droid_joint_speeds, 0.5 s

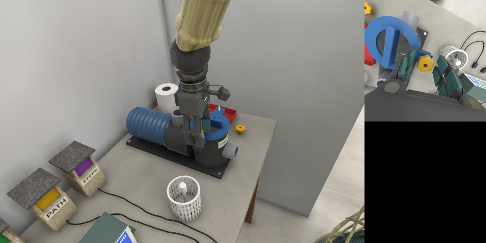R joints 121 -12 -31 116 74 -35 141, 613 -396 191, 0 1 -100, 64 77 0, 52. Torso joints 819. Base. Camera 737 41 596, -15 -77 -62, -96 27 -11

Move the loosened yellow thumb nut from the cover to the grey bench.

[-0.01, -0.01, -0.01, 0.00, 0.01, -0.01, 0.14, 0.90, 0.000, 0.000, 0.000, 0.000]
